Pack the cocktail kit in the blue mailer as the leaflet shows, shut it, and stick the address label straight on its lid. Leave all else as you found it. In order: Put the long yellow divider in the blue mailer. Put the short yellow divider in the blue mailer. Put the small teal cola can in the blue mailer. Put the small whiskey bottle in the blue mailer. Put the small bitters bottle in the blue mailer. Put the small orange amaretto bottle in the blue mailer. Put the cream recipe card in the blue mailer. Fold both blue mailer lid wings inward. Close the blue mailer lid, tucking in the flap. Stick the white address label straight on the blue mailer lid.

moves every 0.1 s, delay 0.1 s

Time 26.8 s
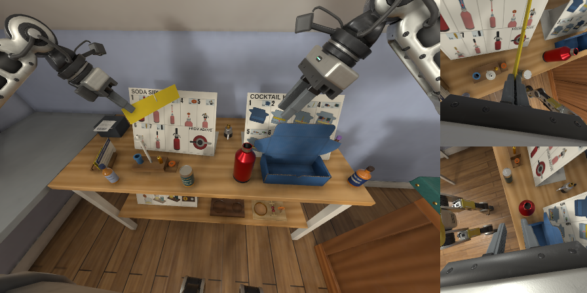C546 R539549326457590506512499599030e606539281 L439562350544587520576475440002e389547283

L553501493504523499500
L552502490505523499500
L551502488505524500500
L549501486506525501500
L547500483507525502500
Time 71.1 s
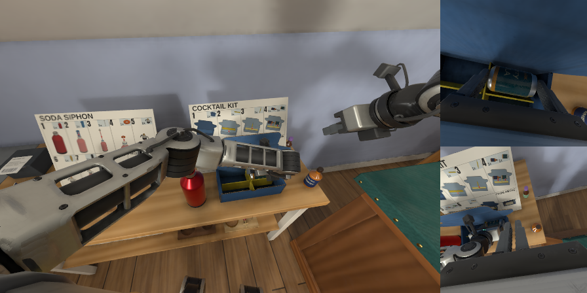C546 R577566329491582557599500515008e627545246 L543626338492587549599500514101e480555301

hold
hold
hold
R503506499499503500536 L500496499
R508514497498505500500 L500491498
R514525495497508500500 L501484495500499500500
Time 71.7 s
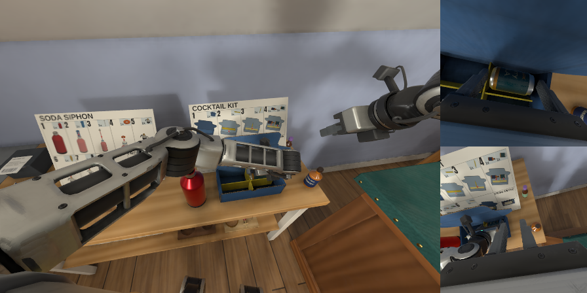C546 R579569328493583556599501511044e627545245 L543624338493587549599500514095e479554301

R519534493497512500500 L501477492
R521540492496514500500 L502467485
R522542492495515500500 L501459480
R522541492496515500500 L495456483498501500500
R520538492496513499500 L488456490497502499500
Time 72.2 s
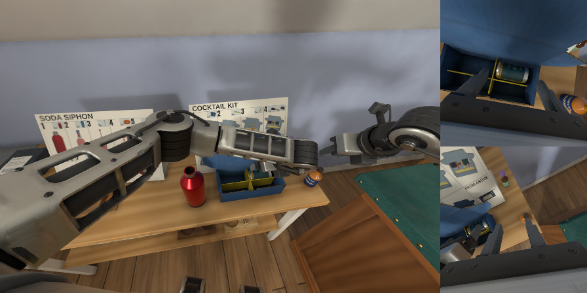C546 R591593324508587549598501483044e628547239 L542603330493587548599500514095e475545306

R515528494497510499500 L480456497496503499500
R509518496498506500500 L475456501495503499500
R504508498499503500500 L473457503494503499500
L472458504494504499500
L468462505494505499500
